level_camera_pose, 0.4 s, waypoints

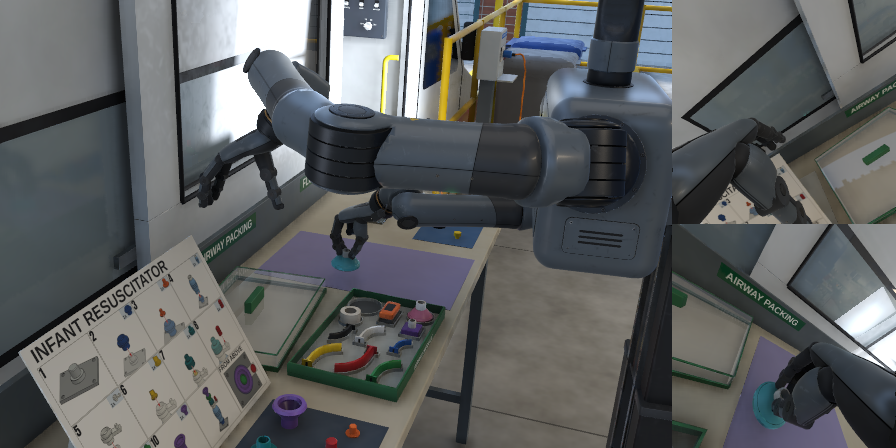R 47 692 1599, -11 99 9, -81 -14 57, 12, tips 17 33 123, 25 61 124, 6 62 124, -13 42 57. L -143 443 1235, 0 100 0, 97 0 -23, 96, tips 17 13 122, 29 -106 123, 6 -107 125, -18 -107 121. Camera 1624, 1 37 93, 100 -3 0
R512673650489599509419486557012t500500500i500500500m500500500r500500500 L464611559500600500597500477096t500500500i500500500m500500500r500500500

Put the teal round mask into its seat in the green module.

R519673625488599506411486543000t501514495i499493498m500494497r500499500
